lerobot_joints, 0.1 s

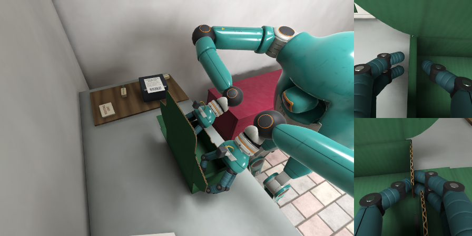R joints 111 53 -96 120 -155 84 20, 598 -100 34, 85 -5 -52, -6 -100 0, 0, tips 0 -7 145, 12 6 146, -12 7 147. L joints 106 58 -78 114 -134 78 -3, 608 106 51, 68 0 -73, 0 -100 0, 25, tips 0 22 146, 12 -20 146, -12 -21 146. Torso joints 395. Base. Camera 768 292 530, -27 -66 -70, -92 38 0
{"right_j1.pos": 110.9, "right_j2.pos": 53.5, "right_j3.pos": -95.6, "right_j4.pos": 120.5, "right_j5.pos": -155.3, "right_j6.pos": 83.7, "right_j7.pos": 20.2, "right_grip.pos": 0, "right_thumb_x.pos": 0.0, "right_thumb_y.pos": -7.1, "right_thumb_z.pos": 144.7, "right_index_x.pos": 11.5, "right_index_y.pos": 6.4, "right_index_z.pos": 146.3, "right_middle_x.pos": -11.5, "right_middle_y.pos": 6.5, "right_middle_z.pos": 146.9, "left_j1.pos": 105.8, "left_j2.pos": 57.9, "left_j3.pos": -77.8, "left_j4.pos": 114.2, "left_j5.pos": -133.6, "left_j6.pos": 78.0, "left_j7.pos": -3.0, "left_grip.pos": 20, "left_thumb_x.pos": 0.0, "left_thumb_y.pos": 21.7, "left_thumb_z.pos": 145.5, "left_index_x.pos": 11.5, "left_index_y.pos": -20.3, "left_index_z.pos": 146.5, "left_middle_x.pos": -11.5, "left_middle_y.pos": -20.7, "left_middle_z.pos": 146.5, "t1.pos": 394.8, "forward.pos": 0.0, "left.pos": 0.0, "turn_left.pos": 0.0}

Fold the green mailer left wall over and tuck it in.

{"right_j1.pos": 110.4, "right_j2.pos": 52.8, "right_j3.pos": -96.7, "right_j4.pos": 120.2, "right_j5.pos": -156.7, "right_j6.pos": 84.4, "right_j7.pos": 20.2, "right_grip.pos": 0, "right_thumb_x.pos": 0.0, "right_thumb_y.pos": 0.9, "right_thumb_z.pos": 140.7, "right_index_x.pos": 11.5, "right_index_y.pos": -0.6, "right_index_z.pos": 143.3, "right_middle_x.pos": -11.5, "right_middle_y.pos": 0.5, "right_middle_z.pos": 143.9, "left_j1.pos": 110.7, "left_j2.pos": 57.9, "left_j3.pos": -73.2, "left_j4.pos": 112.3, "left_j5.pos": -119.0, "left_j6.pos": 83.9, "left_j7.pos": -4.2, "left_grip.pos": 20, "left_thumb_x.pos": 0.0, "left_thumb_y.pos": 21.4, "left_thumb_z.pos": 145.1, "left_index_x.pos": 11.5, "left_index_y.pos": -20.7, "left_index_z.pos": 146.6, "left_middle_x.pos": -11.5, "left_middle_y.pos": -21.1, "left_middle_z.pos": 146.2, "t1.pos": 394.7, "forward.pos": 0.0, "left.pos": 0.0, "turn_left.pos": 0.0}
